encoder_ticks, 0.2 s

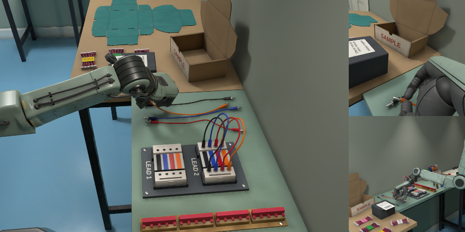R joints -15 5 95 32 -71 -12, 524 270 32, -23 34 -91, 84 55 0, 0, tips 22 42 128, 25 64 131, 8 52 80, -13 50 71. Torso joints 676. Base. Camera 516 -525 633, 8 77 -64, 100 -9 1
1876,2108,3130,2412,1242,1906,0,22,42,128,25,64,131,8,52,80,-13,50,71,676,0,0,2048

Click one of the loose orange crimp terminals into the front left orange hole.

1877,2108,3130,2413,1242,1906,0,22,45,127,25,61,129,8,52,81,-13,49,72,676,0,0,2048
